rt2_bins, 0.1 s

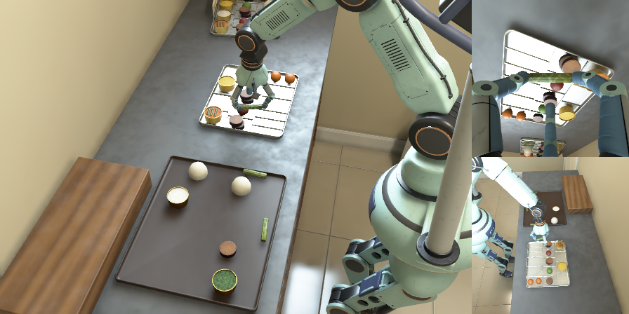R 498 -112 106, 6 -12 -99, 100 2 6, 66, tips 0 -43 146, 36 22 146, -32 19 146. Base. Camera 55 933 1067, 29 -62 -73, -91 -42 -1

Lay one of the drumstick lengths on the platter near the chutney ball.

0 122 114 125 127 127 114 165 128 128 128 128 128 128 128 128 128 128 128 128
